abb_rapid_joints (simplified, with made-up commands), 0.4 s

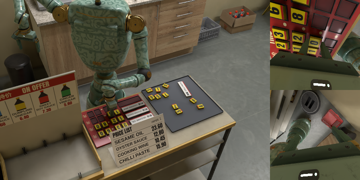R joints 22 125 -21 138 -89 77 -170, 273 -388 1100, 0 0 -100, 0 -100 0, 110. L joints 30 19 -34 99 83 -139 40, 435 172 843, 0 1 -100, -77 -64 0, 39. Torso joints 369. Base. Camera 1574 554 2140, -72 -15 -68, -22 97 3
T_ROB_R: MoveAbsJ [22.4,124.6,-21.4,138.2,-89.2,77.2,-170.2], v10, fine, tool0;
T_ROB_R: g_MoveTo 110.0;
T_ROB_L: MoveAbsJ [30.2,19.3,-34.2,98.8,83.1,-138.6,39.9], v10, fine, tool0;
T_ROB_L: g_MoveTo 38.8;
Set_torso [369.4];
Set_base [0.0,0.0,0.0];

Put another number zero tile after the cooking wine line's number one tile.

T_ROB_L: MoveAbsJ [29.2,19.3,-34.0,97.9,80.1,-135.1,36.5], v30, fine, tool0;
T_ROB_L: g_MoveTo 53.8;
Set_base [0.2,-0.1,0.0];
